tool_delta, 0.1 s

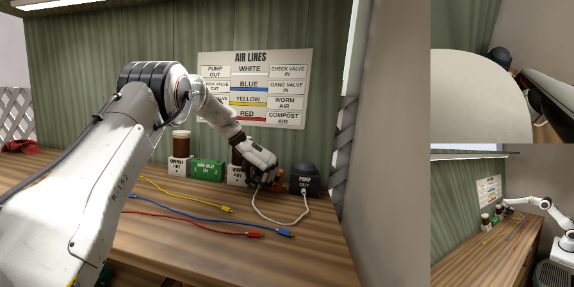R 178 309 789, 8 98 19, 93 0 -38, 0, tips 23 50 156, 26 77 158, 10 64 89, -14 61 79, -32 59 72. Base. Camera 329, 1 19 98, 100 -4 0

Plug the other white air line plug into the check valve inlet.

R505500502500500500500t504525486i505477484m500500499r500500500l501500500 B500500500
